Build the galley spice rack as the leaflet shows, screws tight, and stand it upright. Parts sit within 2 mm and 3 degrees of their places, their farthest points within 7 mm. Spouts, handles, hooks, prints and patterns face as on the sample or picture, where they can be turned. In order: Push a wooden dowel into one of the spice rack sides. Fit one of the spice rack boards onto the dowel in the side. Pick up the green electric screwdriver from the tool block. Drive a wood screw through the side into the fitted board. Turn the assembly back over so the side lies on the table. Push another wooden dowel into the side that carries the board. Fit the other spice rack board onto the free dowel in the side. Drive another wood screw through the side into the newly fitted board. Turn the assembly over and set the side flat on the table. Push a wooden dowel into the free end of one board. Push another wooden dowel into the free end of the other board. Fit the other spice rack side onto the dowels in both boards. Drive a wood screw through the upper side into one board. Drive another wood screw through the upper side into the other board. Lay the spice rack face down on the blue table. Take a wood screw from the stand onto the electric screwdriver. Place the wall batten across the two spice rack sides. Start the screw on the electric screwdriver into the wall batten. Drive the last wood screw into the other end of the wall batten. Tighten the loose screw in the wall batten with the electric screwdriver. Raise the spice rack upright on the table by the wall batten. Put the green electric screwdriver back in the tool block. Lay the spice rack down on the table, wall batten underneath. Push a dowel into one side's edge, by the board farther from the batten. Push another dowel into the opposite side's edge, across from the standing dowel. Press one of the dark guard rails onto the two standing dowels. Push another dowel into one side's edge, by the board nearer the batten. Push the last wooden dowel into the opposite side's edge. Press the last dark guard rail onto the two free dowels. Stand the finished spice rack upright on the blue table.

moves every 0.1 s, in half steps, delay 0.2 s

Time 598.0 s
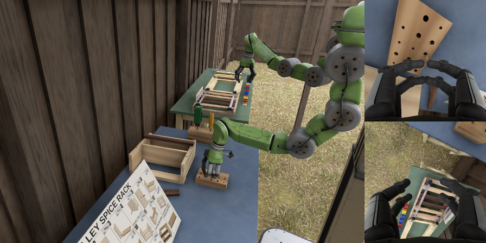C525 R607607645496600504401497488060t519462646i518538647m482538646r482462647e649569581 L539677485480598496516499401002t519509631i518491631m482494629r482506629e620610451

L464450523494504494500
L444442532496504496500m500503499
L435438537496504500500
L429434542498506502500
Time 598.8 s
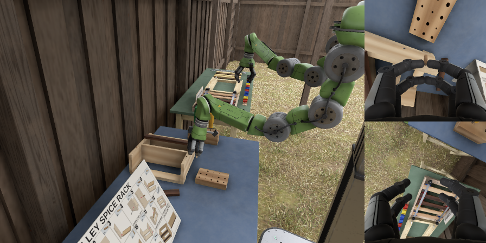C525 R607607645496600504401497488060t519462646i518538647m482538646r482462647e649569581 L521655496480598492510494401003t519509631i518491631m482493630r482506629e601600462

L457502519500504504500
L475518510
L490520503500502502500
L502516498
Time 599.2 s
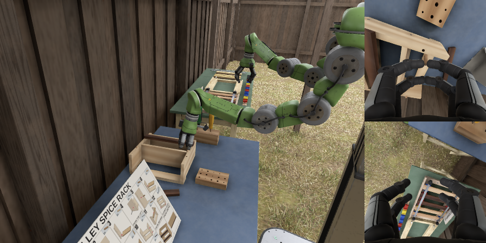C525 R607607645496600504401497488060t519462646i518538647m482538646r482462647e649569581 L509651503478597492507493400003t519509631i518491631m482493630r482506629e590595468

hold
L504500496
hold
hold
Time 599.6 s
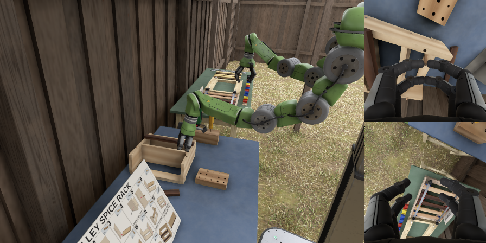C525 R607607645496600504401497488060t519462646i518538647m482538646r482462647e650569581 L508654503478597492506493400003t519509631i518491631m482493630r482506629e589595469

L504504498
L506508496
L508512495
L508512495
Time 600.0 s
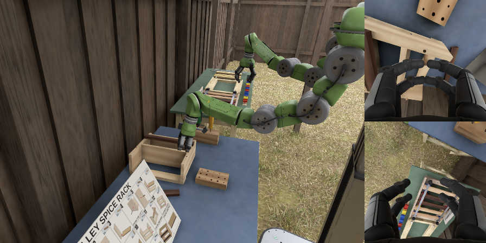C525 R607607645496600504401497488060t519462646i518538647m482538646r482462647e649569581 L509655503478597492506493400003t519509631i518491631m482493630r482506629e590595469

L508510495
L504508496
hold
L502500498
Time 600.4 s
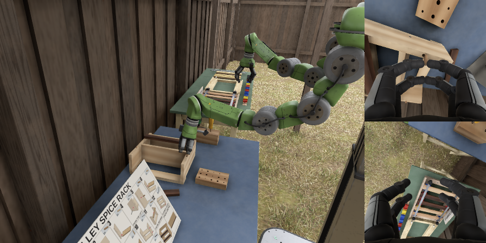C525 R607607645496600504401497488060t519462646i518538647m482538646r482462647e649569581 L510657502478597492506493400003t519509631i518491631m482493630r482506629e591596468

hold
hold
L500498502
L498498506
L498498504
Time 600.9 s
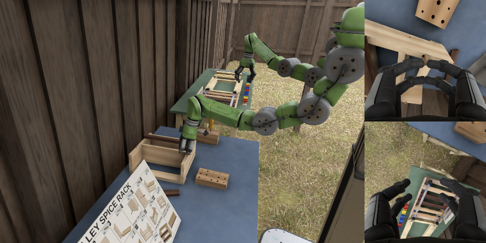C525 R607607645496600504401497488060t519462646i518538647m482538646r482462647e649569581 L510658502478597492506493400003t519509631i518491631m482493630r482506629e591597468

hold
hold
hold
hold
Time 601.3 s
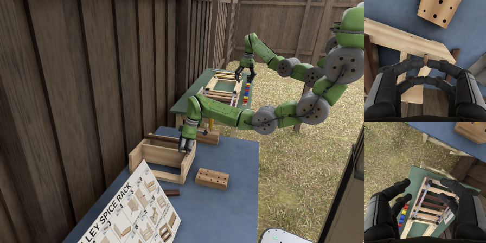C525 R607607645496600504401497488060t519462646i518538647m482538646r482462647e649569581 L509658503478597492506493400003t519509631i518491631m482493630r482506629e590596469

L496498498
L492498499
hold
hold
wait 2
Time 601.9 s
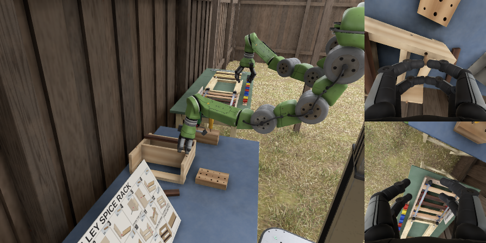C525 R607607645496600504401497488060t519462646i518538647m482538646r482462647e649569581 L508658503478597492506493400003t519509631i518491631m482493630r482506629e589595469

L506494498
L508488499
L504484500
L500482500
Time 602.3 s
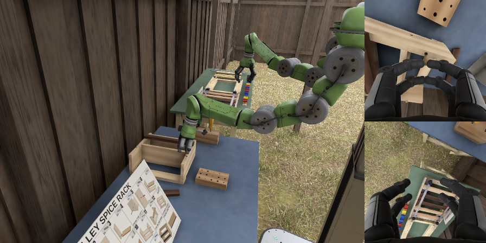C525 R607607645496600504401497488060t519462646i518538647m482538646r482462647e649569581 L509657503478597492506493400003t519509631i518491631m482493630r482506629e590595469

L498486498
L500494498
hold
hold
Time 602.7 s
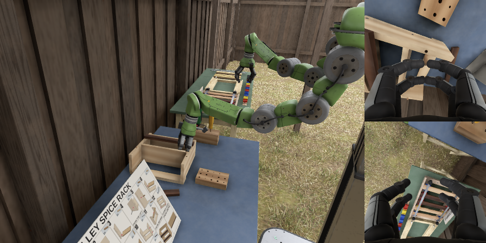C525 R607607645496600504401497488060t519462646i518538647m482538646r482462647e649569581 L509654504478597492506493400003t519509631i518491631m482493630r482506629e590595469

L502506496
L502514494
L502516494
L502512496
L502506496
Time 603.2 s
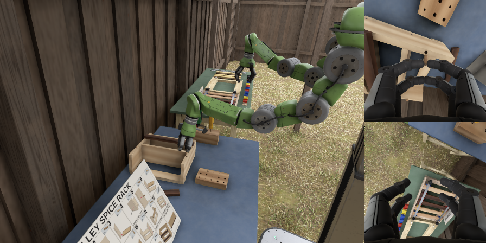C525 R607607645496600504401497488060t519462646i518538647m482538646r482462647e649569581 L509656504478597492506493400003t519509631i518491631m482493630r482506629e590595469

L502502496
hold
hold
L502500498
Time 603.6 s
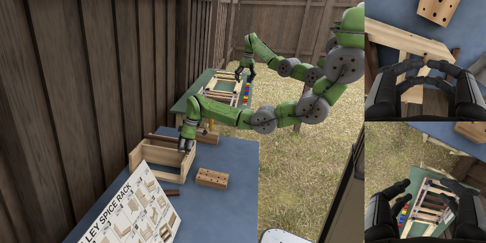C525 R607607645496600504401497488060t519462646i518538647m482538646r482462647e649569581 L509658503478597492506493400003t519509631i518491631m482493630r482506629e590596469

L502502498
L502504498
L502506498
L502508498
L502508498
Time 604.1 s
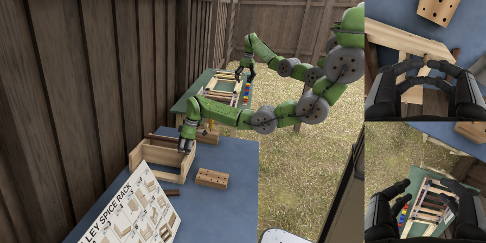C525 R607607645496600504401497488060t519462646i518538647m482538646r482462647e649569581 L509659503478597492506493400003t519509631i518491631m482493630r482506629e590596469

L504508496
hold
L502506496i501506497r500497498
Li501506498
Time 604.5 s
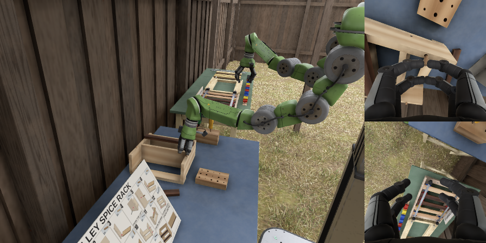C525 R607607645496600504401496488060t519462646i518538647m482538646r482462647e649569581 L509659503477597492506493400003t519510630i518491630m482493630r482506629e590596469

Li501506498
L504506496i501506498
L506506496i501506498
L504506496i501506498
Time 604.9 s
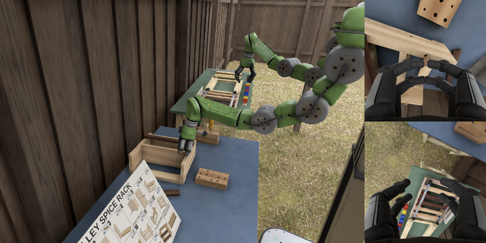C525 R607607645496600504401497488060t519462646i518538647m482538646r482462647e649569581 L509659503478597492506493400003t519510630i518491630m482493630r482506629e590596469

L500506494i501506498
L496506494i501506498
L496506494i501506498
Li501506498
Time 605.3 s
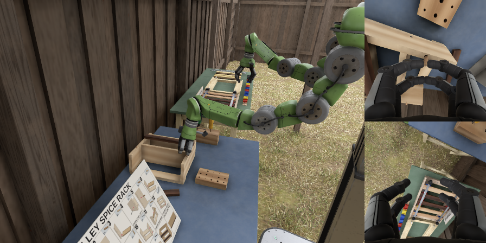C525 R607607645496600504401496488060t519462646i518538647m482538646r482462647e649569581 L509659503478597492506493400003t519510630i518491630m482493630r482506629e590596469

L504508496i501506498
L506508496i501506498
L506506496i501505497
Li501505497
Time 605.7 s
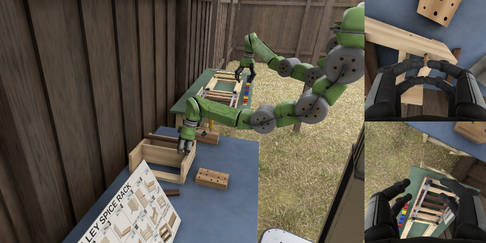C525 R607607645496600504401497488060t519462646i518538647m482538646r482462647e649569581 L508660503478597492506493400003t519510630i518491630m482493630r482506629e589595469

Li501505497
L502500498i501505497
Li502505497
Lt500497499i501504498m500503499r500497499
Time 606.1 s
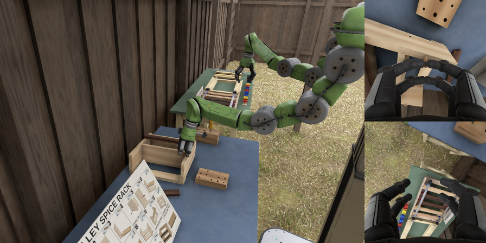C525 R607607645496600504401497488060t519462646i518538647m482538646r482462647e649569581 L509661503478597492506493400002t519510630i518491630m482493630r482506629e590596469

Lt500499500i500501500m500501500r500499500
L502500496t500501500i500499500m500499500r500501500
Lt500502500r500501500
Lt500503500i500497500m500498500r500502500
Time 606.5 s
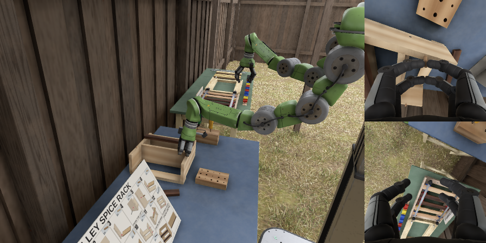C525 R607607645496600504401497488060t519462646i518538647m482538646r482462647e649569581 L509661503478597492506493400002t519510630i518491631m482493630r482506630e590596469

Lt500503500i500497500m500497500r500503500
L502496498t500505500i500494500m500493500r500507500
L504486500t500503500r500507500
L506478502
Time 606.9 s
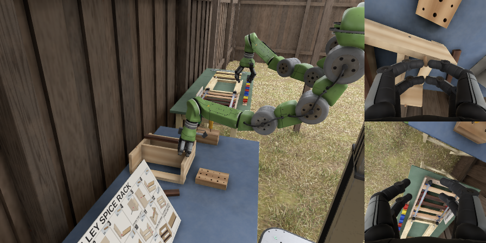C525 R607607645496600504401497488060t519462646i518538647m482538646r482462647e649569581 L509661503478597492506493400007t519512631i518489631m482491630r482508630e590596469

L506474502500502500500
L506476500m500499501
hold
L502494498
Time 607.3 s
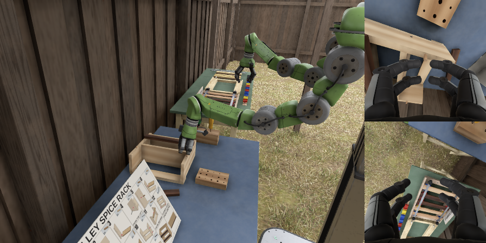C525 R607607645496600504401497488060t519462646i518538647m482538646r482462647e649569581 L510657503477597492505493400015t519515631i518484631m482485630r482515630e591596469

hold
hold
Lt500497500i500503500m500503500r500498501
Lt500495500i500505500m500505500r500496501
L502498498500502500500t500495500m500505500r500495500
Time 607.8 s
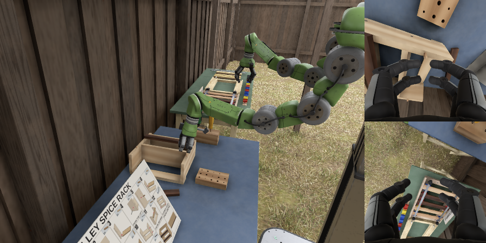C525 R607607645496600504401497488060t519462646i518538647m482538646r482462647e649569581 L510655503478597492505493400015t519515631i518484631m482485631r482515630e591595469

L502500498t500496500i500505500m500505500r500495500
L502502498t500497500i500505500m500505500r500494500
L500506496t500497500i500505500m500505500r500495500
L500510496t500496500i500505500m500505500r500495500
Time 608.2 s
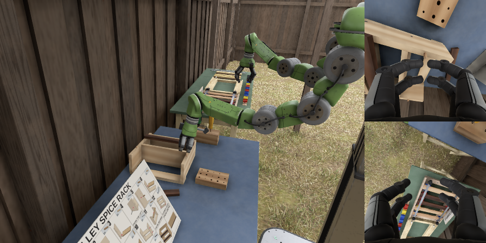C525 R607607645496600504401497488060t519462646i518538647m482538646r482462647e649569581 L510655503478597492504493400006t519511631i518488631m482489631r482511631e591596469

L502520496t500496500i500504500
L502528496t500498498i500504497m500505497r500495497
L502532496t500495496i500509494m500510494r500490494
L502536494t500494496i500511494m500512492r500488492
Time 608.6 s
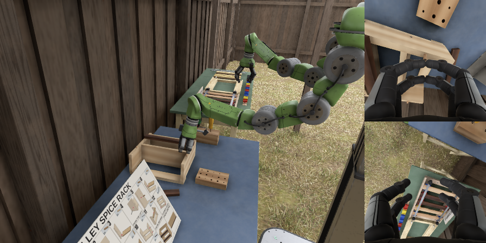C525 R607607645496600504401497488060t519462646i518538647m482538646r482462647e649569581 L510658503478597492504493400000t519507631i518493631m482494632r482507632e591596469

L502542494t500486491i500522485m500524482r500476482
L502540494t500479484i500531473m500532469r500468469
L502536494t500478484i500531472m500533467r500467467
L503536492t500479485i500531474
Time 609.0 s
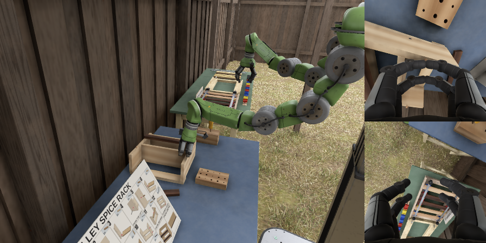C525 R607607645496600504401496488060t519462646i518538647m482538646r482462647e649569581 L509663503477597493504494400000t519506628i518495628m482495631r482506631e590596469

L503540492m500532468r500468468
L504542494
hold
hold
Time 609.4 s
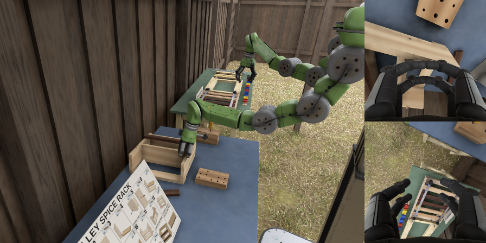C525 R608607645496600504401496488060t519462646i518538647m482538646r482462647e649569581 L509663503477597493504494400000t519505626i518495627m482495630r482505630e589596469

L504502494t500483489i500528480m500529473r500471473
L506466494t500498499i500509494m500510489r500490489
L502438496t500518502i500484502m500485499r500515499
L504424498t500525503i500474502m500475500r500525500
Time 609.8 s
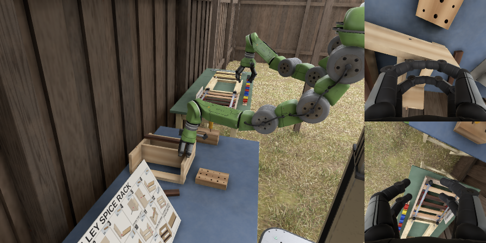C525 R607607645496600504401496488060t519462646i518538647m482538646r482462647e649569581 L510663503478597493504494400000t519505628i518495628m482495630r482505630e589596469

L508432495r500524503
L506442494t499511502m500484502
L502454496
L500470498
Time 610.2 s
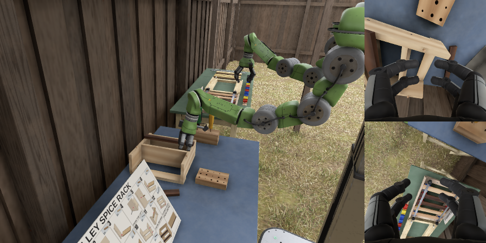C525 R606607645496600504401497488060t519462646i518538647m482538646r482462647e649569581 L509650503478597493504493400035t519527631i518476630m482477630r482523630e591595468

L498486498
Lt500500499
hold
hold
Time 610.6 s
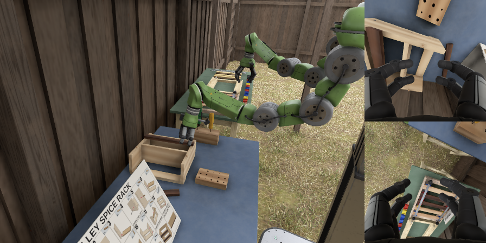C525 R607607645496600504401497488060t519462646i518538647m482538646r482462647e649569581 L510643502477597492504493400044t518530632i518470631m482470631r482530631e590592468

hold
hold
B502501500
B508506502
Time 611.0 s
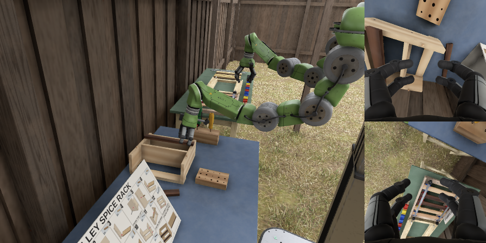C525 R607607645496600504401497488060t519462646i518538647m482538646r482462647e649569581 L510643502478597492504493400044t518530631i518470631m482470631r482530631e590592468

B518512505
B527519508
B535524510
B541529512
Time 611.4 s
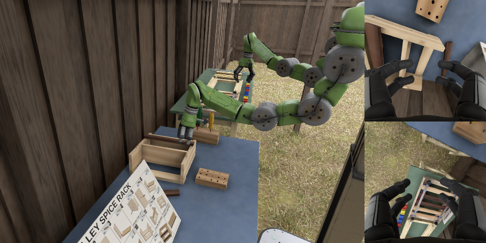C525 R603607645495600504401496488060t519462646i518538647m482538646r482462647e645569581 L507642501477597492505493400044t518530631i518470631m482470631r482530631e586592468

B546532513
B548534514
B547534514
B545532513
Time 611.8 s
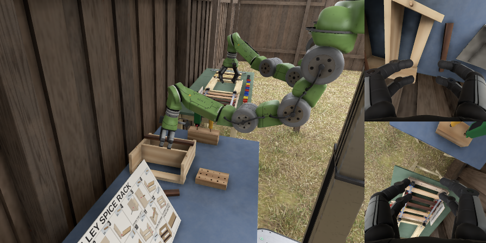C525 R575607640496600504401497484060t519462646i518538647m482538646r482462647e621569578 L484643493478597491508493401044t518530631i518470631m482470631r482530631e566592463

B542529512
B536525511
B529520509
B521514506
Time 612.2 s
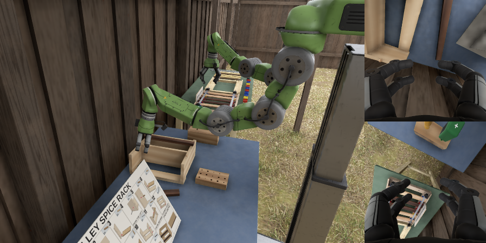C525 R549607634496600504402497481060t519462646i518538647m482538646r482462647e594569573 L462643485478597491512493401044t518530631i518470631m482470631r482530631e544592456

B511508503
hold
hold
hold
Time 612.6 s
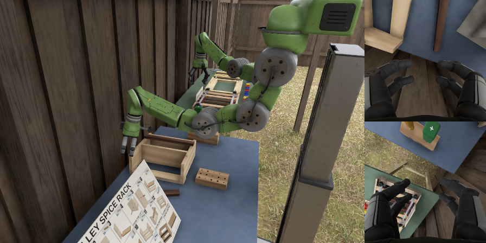C525 R530607630496600504402497479060t519462646i518538647m482538646r482462647e580569570 L448644478479597490514493401044t518530631i518470631m482470631r482530631e533593452

hold
hold
hold
hold
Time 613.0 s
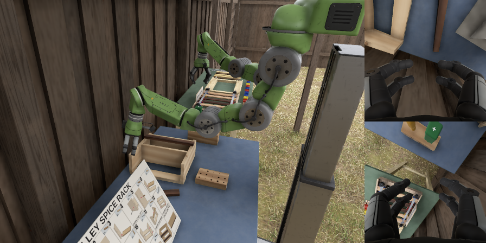C525 R533606630495600504402496479060t519462646i518538647m482538646r482462647e581569571 L450642478478597490514493401044t518530631i518470631m482470631r482530631e533592453

hold
hold
hold
L518508495502500498500
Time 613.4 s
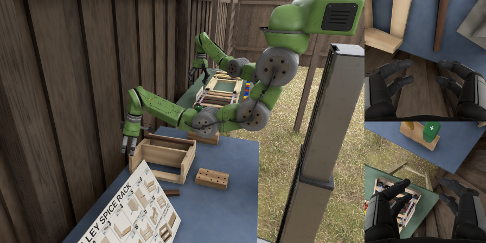C525 R531607630496600504402497479060t519462646i518538647m482538646r482462647e580569571 L448644478479597490514493401044t518530631i518470631m482470631r482530631e533592453

L529524488502500496500
L543536481504500494500
L554544478503500492500
R502496496 L570554475505500488500
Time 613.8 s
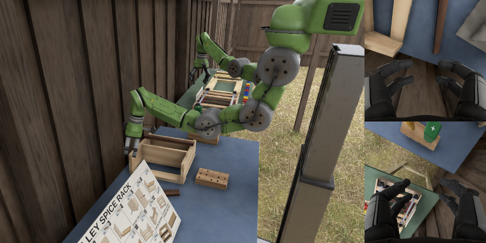C525 R532607630496600504402496479060t519462646i518538647m482538646r482462647e580569571 L452645478480597491514494401044t518530631i518470631m482470631r482530631e535594451

L580560470505500488500
L584564469505500488500
L584564469505502486500
L576560472507502485500
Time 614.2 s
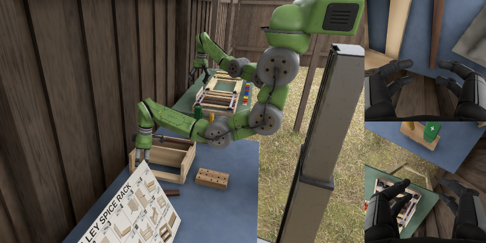C525 R531607630496600504402497479060t519462646i518538647m482538646r482462647e580569571 L466656473487599494513496401044t518530631i518470631m482470631r482530631e545600446

L564556477505500488500
L547552482505500492500
L533546485503500492500
L517538491
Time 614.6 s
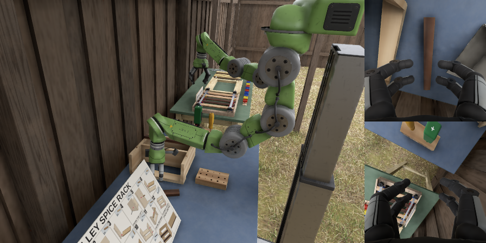C525 R532607630496600504402497479060t519462646i518538647m482538646r482462647e580569571 L480668468495600498512499401044t518530631i518470631m482470631r482530631e556606440

L506530498
L502518498
hold
hold
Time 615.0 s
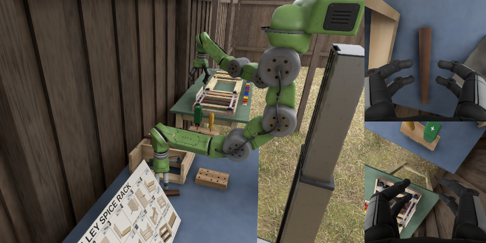C525 R531607630496600504402497479060t519462646i518538647m482538646r482462647e580569571 L486678466500600500513500401044t518530631i518470631m482470631r482530631e559608439

hold
L502512498
L502528500502498500500
L502538500
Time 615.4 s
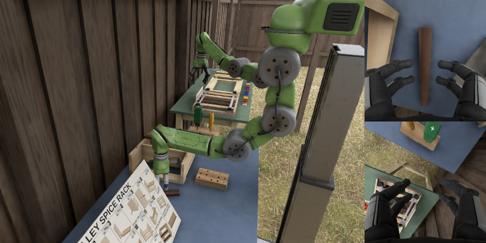C525 R531607630496600504402497479060t519462646i518538647m482538646r482462647e580569571 L486679466500600500513500401044t518530631i518470631m482470631r482530631e559608439

L500540498
L500538498
L502532498
L504526498
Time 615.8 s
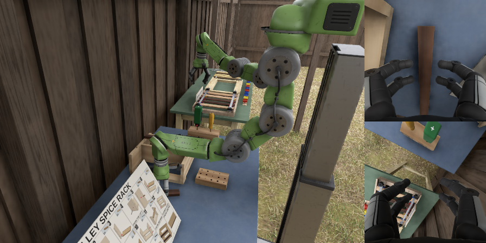C525 R531607630496600504402497479060t519462646i518538647m482538646r482462647e580569571 L486687466500600500513500401044t518530631i518470631m482470631r482530631e558609439

L502518498
L502510500
hold
hold
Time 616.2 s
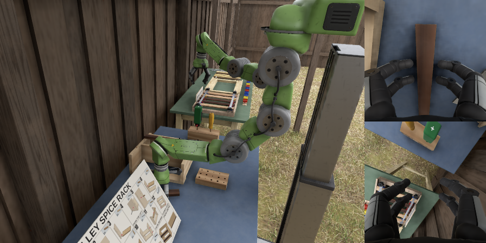C525 R531607630496600504402497479060t519462646i518538647m482538646r482462647e580569571 L486692466500600500513500401044t518530631i518470631m482470631r482530631e557610440

hold
Lt500494500i500506500m500506500r500494500
L500500496t500488500i500511500m500511500r500489500
L500500496500498500500t500488500i500512500m500512500r500488500
Lt500491500i500511500m500510500r500490500
Lt500506499i500501499m500501499r500499499
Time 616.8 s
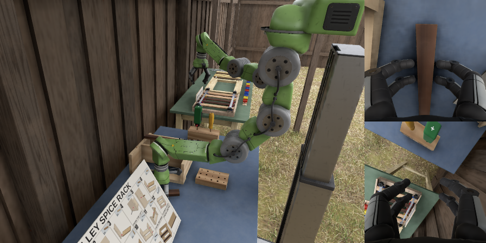C525 R531607630496600504402497479060t519462646i518538647m482538646r482462647e580569571 L486693466500600500513500401035t518525631i518474631m482475631r482525631e557610440

Lt500500497i500510495m500510495r500491495
Lt500493493i500518489m500518489r500482489
Lt500486492i500523485m500524485r500475485
Li500521487
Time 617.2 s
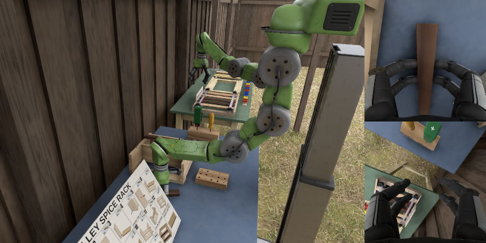C525 R532607630496600504402497479060t519462646i518538647m482538646r482462647e580569571 L486693466500600500514500401028t518523630i518479631m482479631r482521631e556610440

Li500521488m500522487r500476486
L502494500t501488494
L502478500
L500458500
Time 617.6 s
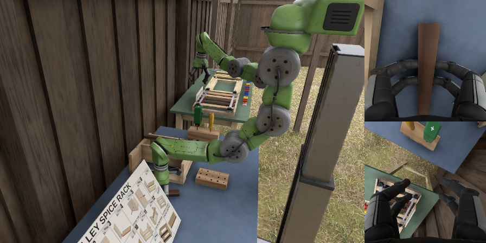C525 R531607630496600504402497479060t519462646i518538647m482538646r482462647e580569571 L486693466500600500514500401025t518522629i518481629m482480630r482521630e556610440

L499438508498508500500
L497422518498516498500
L493410539496522496500
L490404555496526496500
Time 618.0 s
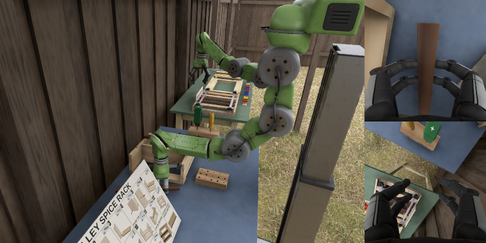C525 R531607630496600504402497479060t519462646i518538647m482538646r482462647e580569571 L486683467500600499510499401025t519522629i518481629m482481630r482521630e558609440

L495404571496528496500
L504410578496526498500
L520434581496522500500e485480537
L534458580498520502500e497488534
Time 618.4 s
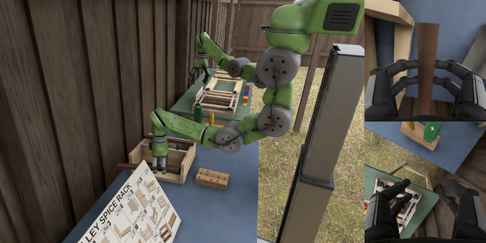C525 R531607630496600504402497479060t519462646i518538647m482538646r482462647e580569571 L485663479502600496492496400025t519522629i518481629m482481630r482521630e553603444

L538474571498516502500e502492528
L533480558500512502500e504492524
L527490540500508502500
L520494529500506502500
